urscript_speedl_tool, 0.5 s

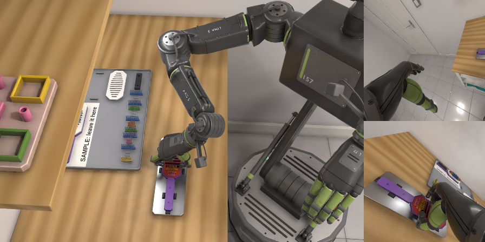R -42 1054 646, 0 100 0, -100 0 7, 26, tips 16 18 106, 16 75 108, 6 43 74, -10 41 65, -22 40 58. L 278 736 392, 0 100 0, 70 0 71, 96, tips 15 12 123, 21 -106 124, 4 -106 125, -13 -107 122, -28 -104 102. Base. Camera 1087, -1 79 61, 100 1 0

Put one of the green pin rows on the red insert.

speedl(in_tool([-0.106, 0.065, -0.063, 0.00, 0.00, 0.00]), a=5) # right
rq_move(185) # right
set_thumb([0.000, 0.000, 0.000]) # right
set_index([0.000, 0.000, 0.000]) # right
set_middle([0.000, 0.000, 0.000]) # right
set_ring([0.000, 0.000, 0.000]) # right
set_little([0.001, 0.000, 0.002]) # right
speedl(in_tool([-0.001, 0.000, 0.000, 0.00, 0.00, 0.00]), a=5) # left
rq_move(0) # left
set_thumb([0.000, 0.000, 0.000]) # left
set_index([0.000, 0.000, 0.000]) # left
set_middle([0.000, 0.000, 0.000]) # left
set_ring([0.000, 0.000, 0.000]) # left
set_little([0.000, 0.000, 0.000]) # left
set_base([0.000, 0.000, 0.000])
